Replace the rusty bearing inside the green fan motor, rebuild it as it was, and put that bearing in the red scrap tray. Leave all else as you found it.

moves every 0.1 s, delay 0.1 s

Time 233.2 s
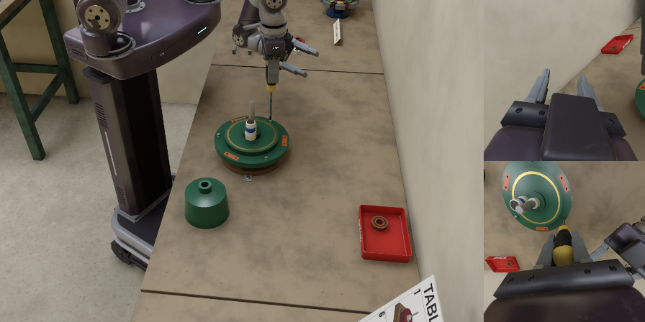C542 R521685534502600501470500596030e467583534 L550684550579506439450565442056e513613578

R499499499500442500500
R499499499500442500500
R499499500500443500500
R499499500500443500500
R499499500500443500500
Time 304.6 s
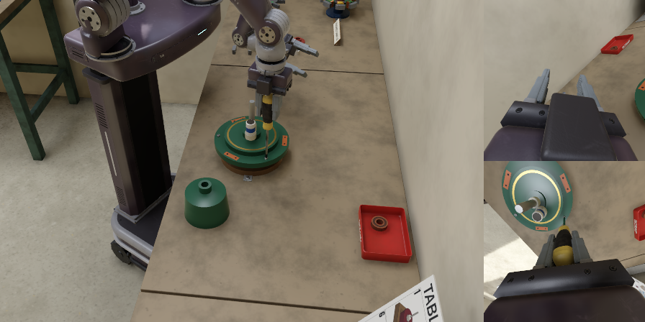C542 R517686494499600499582500443031e468585514 L550684550579506439450565442056e513613578

R498497500500509500500
R498496500500479500500
R499497501500454500500
R499498501500444500500
R499498501500443500500
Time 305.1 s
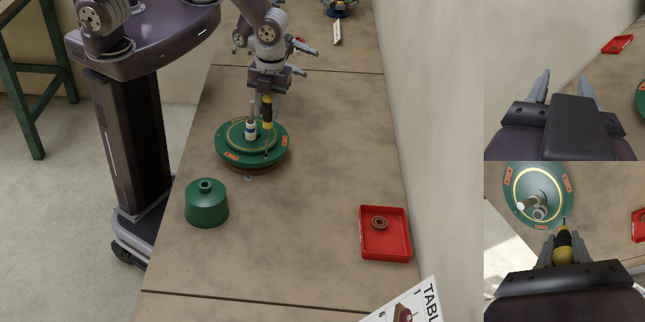C542 R517685494500600499599500486031e467584514 L550684550579506439450565442056e513613578

R499499500500443500500
R499499500500442500500
R498499500501442500500
R498499500501442500500
R499499500500442500500
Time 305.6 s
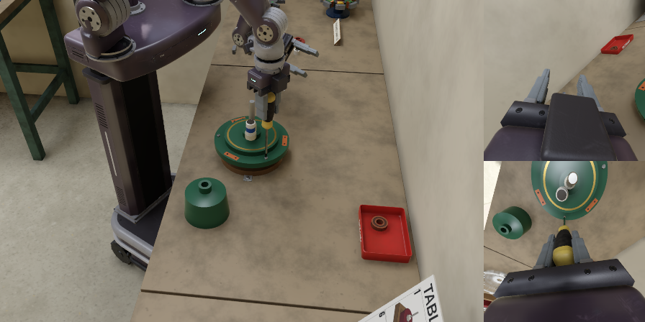C542 R517685494501600499558500581031e466584514 L550684550579506439450565442056e513613578

R499499501500443500500
R499499501500442500500
R499499500500443499500
R499499500500443499500
R499499500500442500500
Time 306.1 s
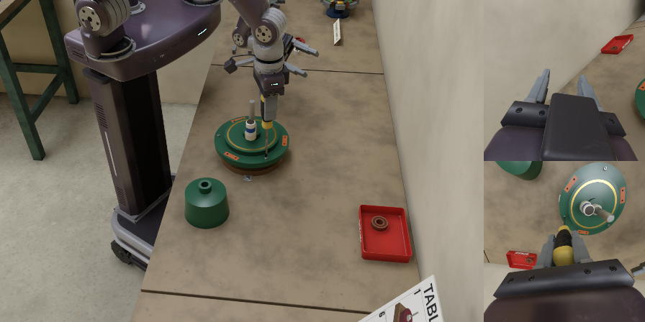C542 R517685494502600500455500589031e466584514 L550684550579506439450565442056e513613578

R499499500500442500500
R499499500500442500500
R499499500500442500500
R499499500500443500500
R500499500500442499500
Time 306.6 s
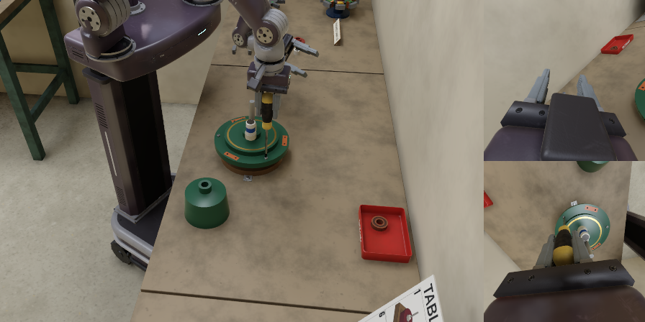C542 R517685493500600501400500501031e467584513 L550684550579506439450565442056e513613578

R500499501500443499500
R499499501500443500500
R499499500500446500500
R499501500500466500500
R499504501
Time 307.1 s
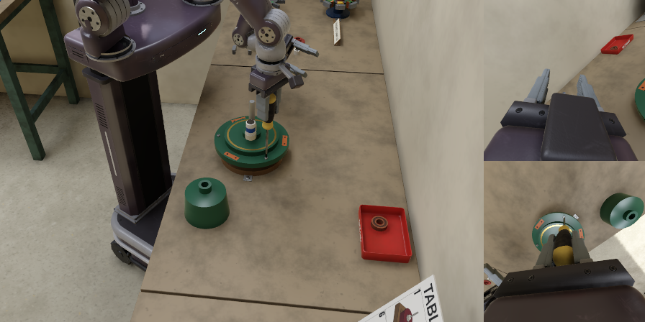C542 R517685493499600501440500420031e467585514 L550684550579506439450565442056e513613578

hold
R499502500500500500500
hold
hold
R498502500500524500500
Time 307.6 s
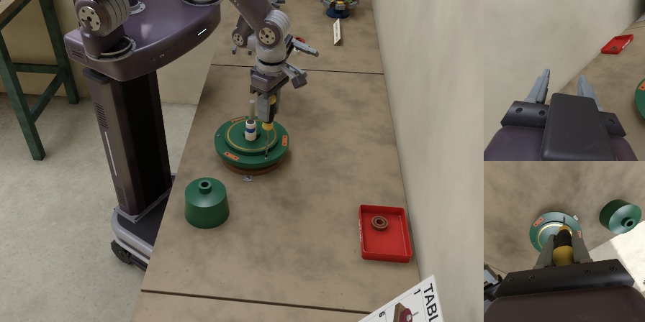C542 R517686493499600501441500419031e468585513 L550684550579506439450565442056e513613578

R498502500500549500500
R498502500499558500500
R499502500499558500500
R499502500499559500500
R499502500500559500500
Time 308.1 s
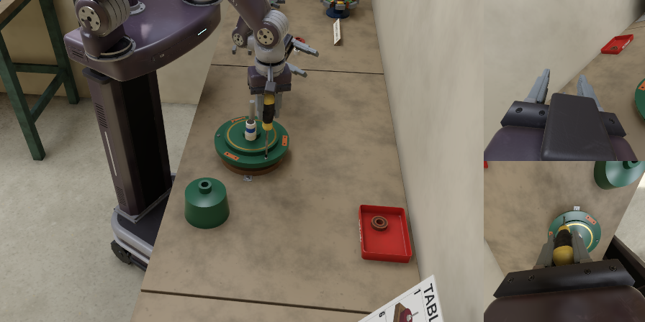C542 R517686493500600501400500506031e467585513 L550684550579506439450565442056e513613578

R498502500500559500500
R498502501499559500500
R499502501499559500500
R499502500500558500500
R499502500500558500500
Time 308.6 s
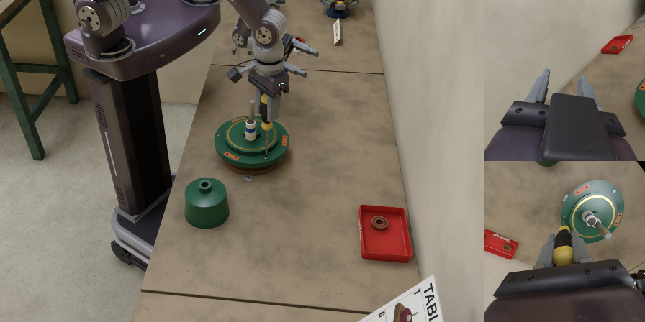C542 R517686494502600501459500591031e467584514 L550684550579506439450565442056e513613578

R499502500500558500500
R499502500499559500500
R498502500499559500500
R498502500499559500500
R499502500500558500500
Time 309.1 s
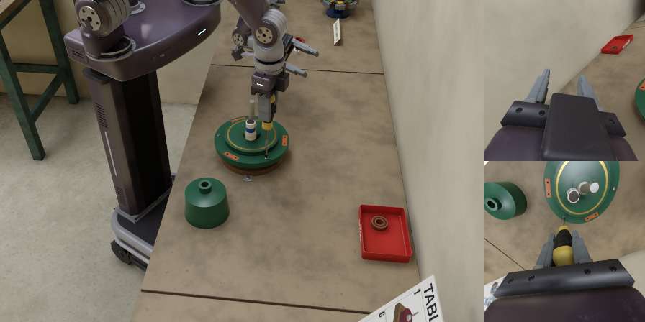C542 R517686494501600499562500579031e467584514 L550684550579506439450565442056e513613578

R499502500500559500500
R499502500499559500500
R499502500499559500500
R499502500500559500500
R498502500500559500500
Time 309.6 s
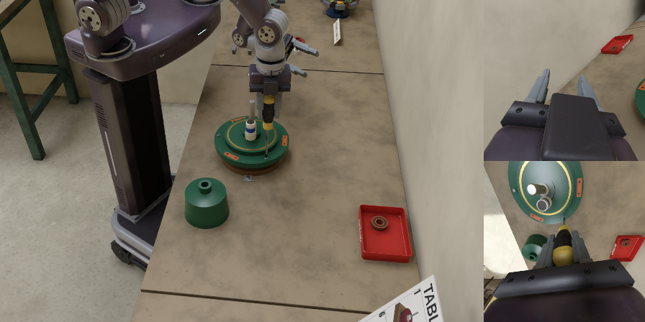C542 R517686494500600499598500481031e467585514 L550684550579506439450565442056e513613578

R498501500499555500500
R498499500499535500500
R499497500500509500500
R499496500500478500500
R498497501500454500500
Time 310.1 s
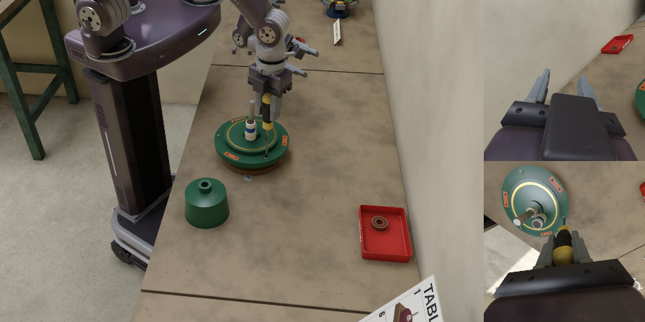C542 R517685493499600499585500447031e467585514 L550684550579506439450565442056e513613578

R498498501500445500500
R499499501500443500500
R499499501500442500500
R499499500500442500500
R499499500501443500500
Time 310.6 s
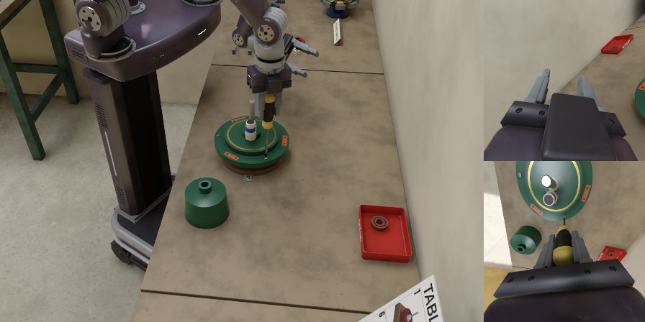C542 R517685494501600498587500549031e467584515 L550684550579506439450565442056e513613578

R498499500501443500500
R498499500500443500500
R499499500500443500500
R499499500500442500500
R499499500500442499500
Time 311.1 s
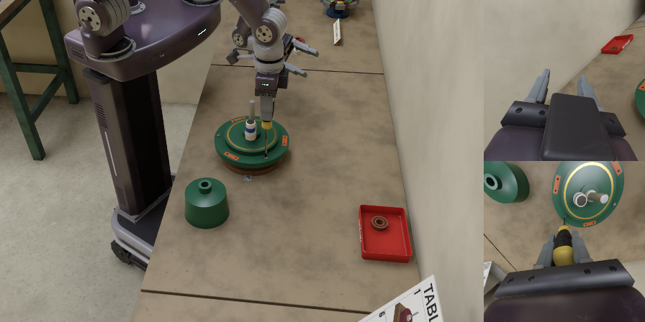C542 R517685493501600500496500600031e466584514 L550684550579506439450565442056e513613578

R499499500500443499500
R499499500500443500500
R499499501500442500500
R499499501500443500500
R499499500500443500500
